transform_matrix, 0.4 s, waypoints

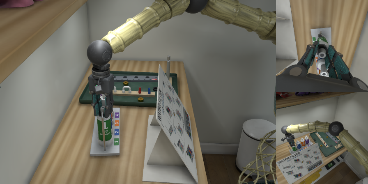R 926 109 970, 1 0 -100, 94 -34 1, 31. Base. Camera 815 1047 1557, -2 -88 -48, -100 2 0
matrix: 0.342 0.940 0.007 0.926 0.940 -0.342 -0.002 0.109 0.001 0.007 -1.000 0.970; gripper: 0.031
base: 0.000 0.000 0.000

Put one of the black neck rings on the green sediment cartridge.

matrix: 0.341 0.940 0.008 0.926 0.940 -0.341 -0.001 0.109 0.001 0.008 -1.000 0.969; gripper: 0.046
